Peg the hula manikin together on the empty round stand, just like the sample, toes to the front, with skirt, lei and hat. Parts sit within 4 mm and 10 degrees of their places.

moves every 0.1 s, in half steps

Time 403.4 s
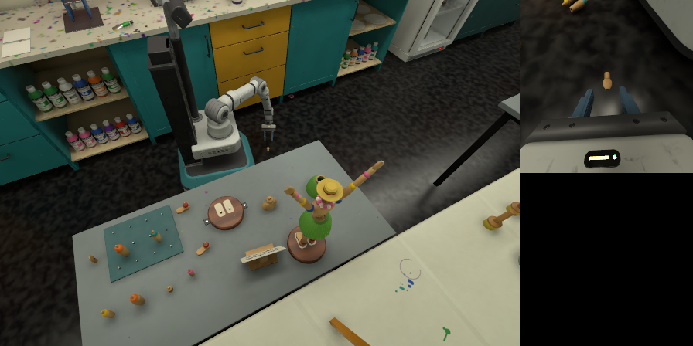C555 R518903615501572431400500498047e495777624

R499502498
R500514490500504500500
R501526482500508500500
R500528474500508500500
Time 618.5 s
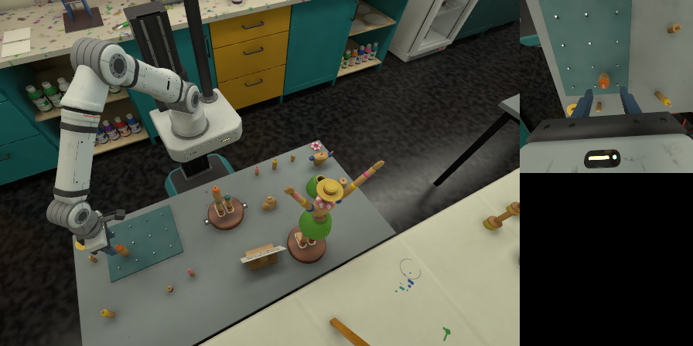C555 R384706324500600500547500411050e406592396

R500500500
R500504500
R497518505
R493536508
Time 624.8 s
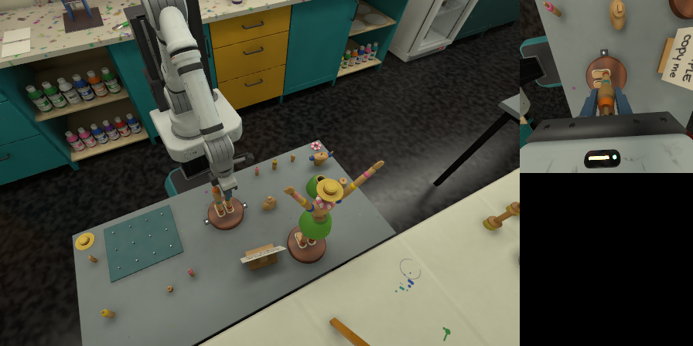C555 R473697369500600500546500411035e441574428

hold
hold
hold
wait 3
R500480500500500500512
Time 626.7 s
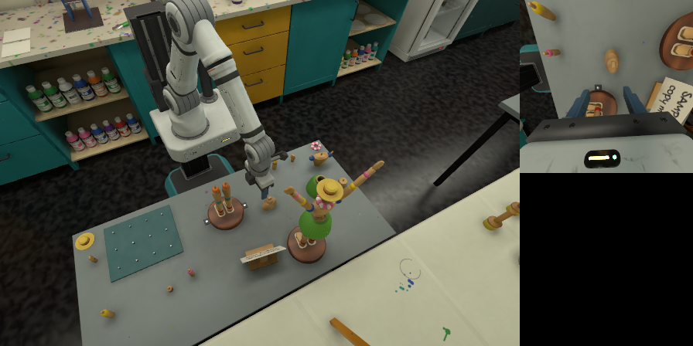C555 R503707376499600500555501416062e459581423

R556552504499496498500
R532528503
hold
hold
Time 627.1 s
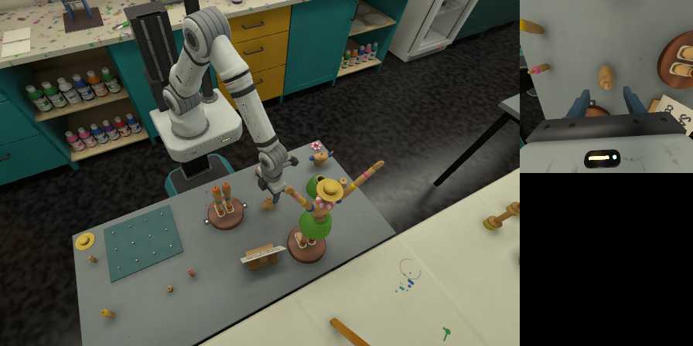C555 R511714376500600500556500417062e466586419

hold
R501530502500500500505
R502560503
R503572500
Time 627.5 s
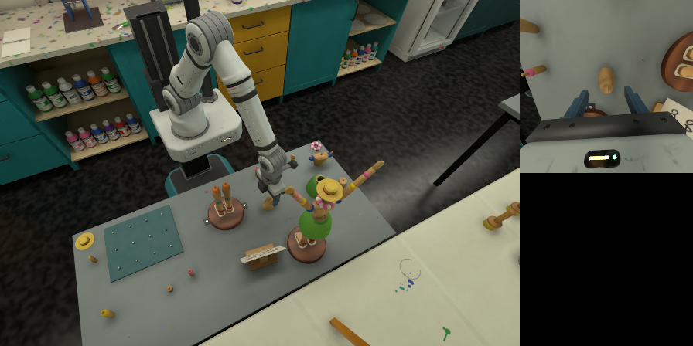C555 R511718377500600500556500417066e469589417

R500564500499500498500
R498554501
R498546501
R500528500
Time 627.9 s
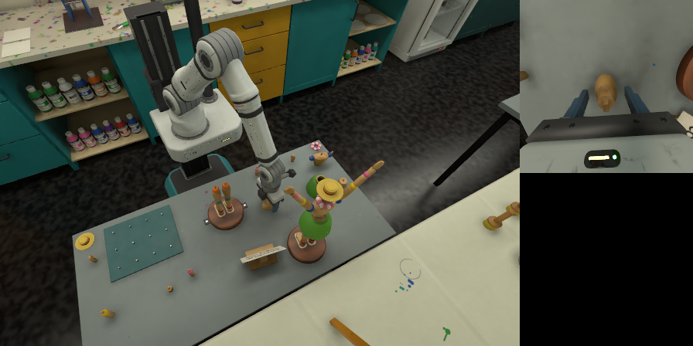C555 R511733377500600499556499417067e475596411

hold
hold
hold
R500500500500500500460
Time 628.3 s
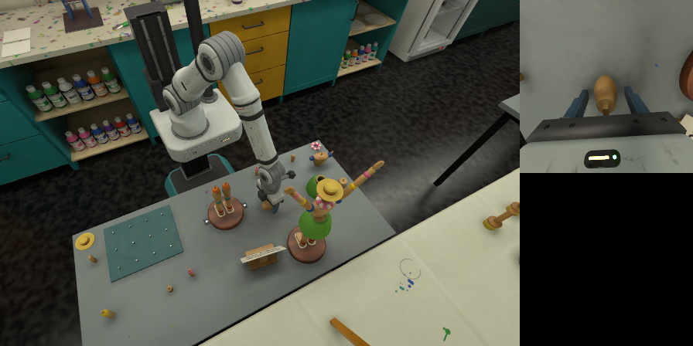C555 R511734376500600499556499417067e476596411

R500500500500500500460
R500498500500500500460
R498498501500500500460
R498500501500500500460
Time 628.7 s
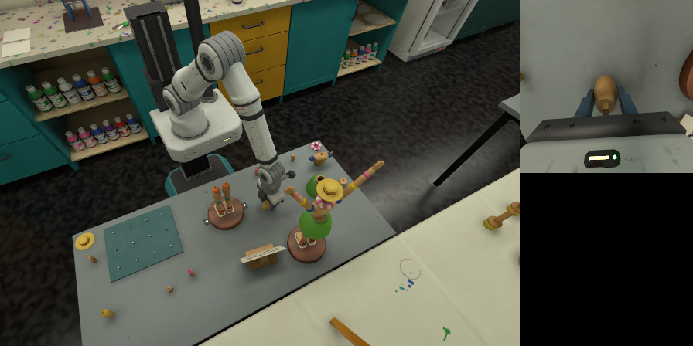C555 R511734377500600499556499417041e475596411

R500500500500500500490
R500500500500500500490
R500500500500500500490
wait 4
R499480498
R495458494500502500500
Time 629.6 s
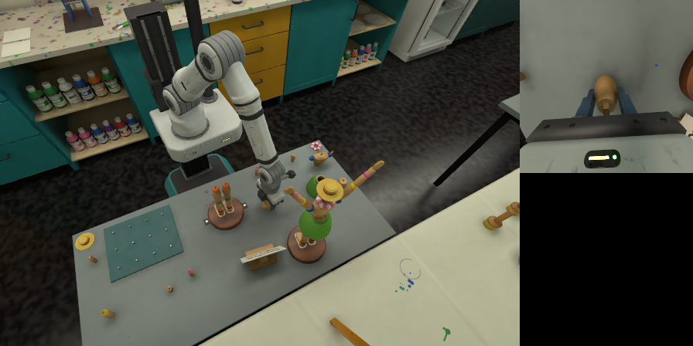C555 R511732376500600499556499417040e475595411

R485434481500504500500
R475420468500504500500
R465410459500504500500
R457410452501506502500
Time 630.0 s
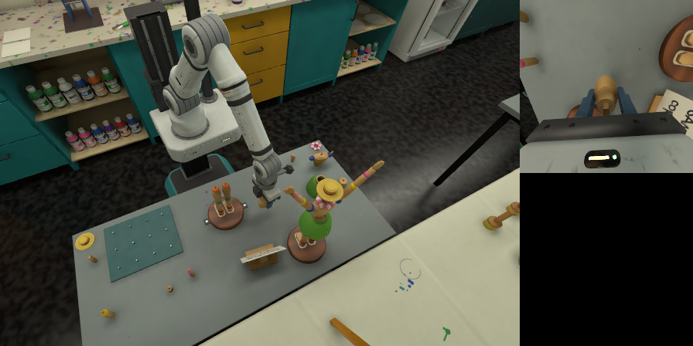C555 R507719371501600499554499416040e465587416

R452412449501508502500
R449414448500506500500
R445416452500506500500
R440418453501508502500
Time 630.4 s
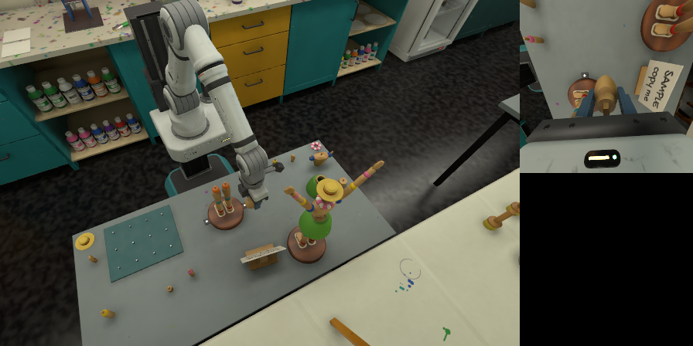C555 R496699361501600500550499414040e453580419

R432422459501508502500
R424424471500508500500
R415434488498506501500
R410448505500506503500
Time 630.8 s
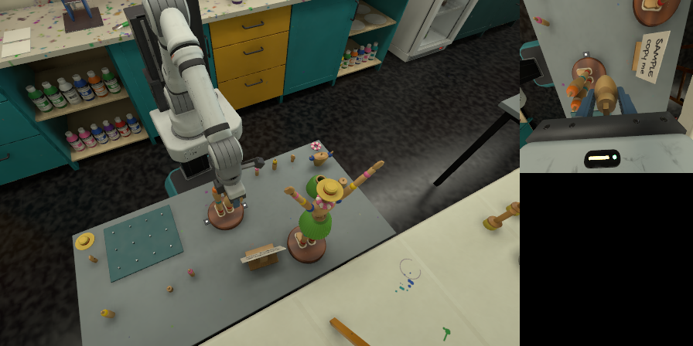C555 R478681353501600500545500410040e442575425

R420468517
R436484522500504500500
R467496516
hold
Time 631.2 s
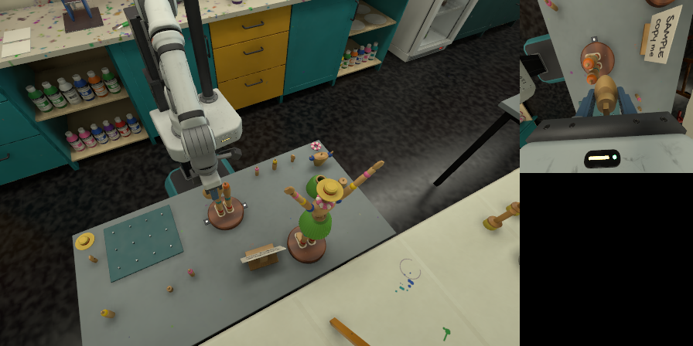C555 R464676357501600500542499409040e435572432

R500500500
hold
hold
hold
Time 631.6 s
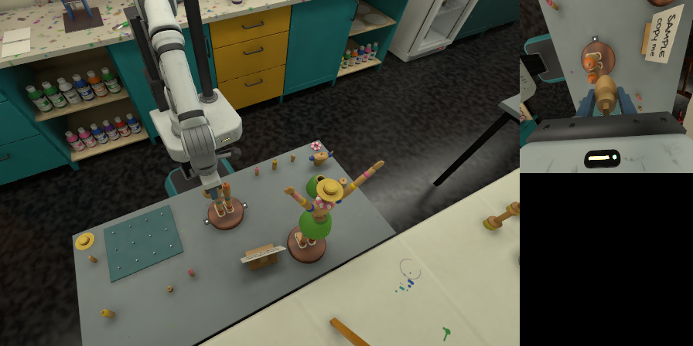C555 R464676357500600500542500409040e435572432

R508502519500496500500
R512504539
R514506547
R512508541500498500500
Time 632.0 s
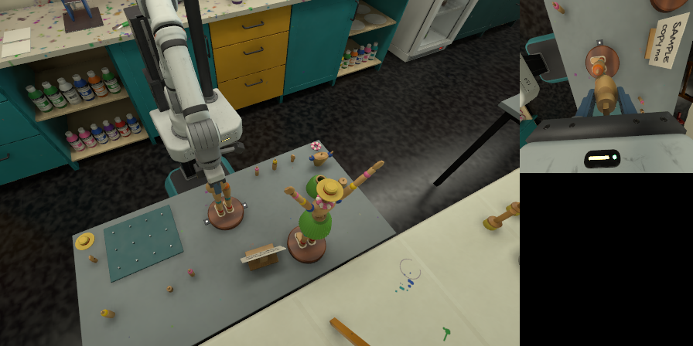C555 R467677363500600500544500410040e434571436

R508508527
R504508512
R502512503
R500516500
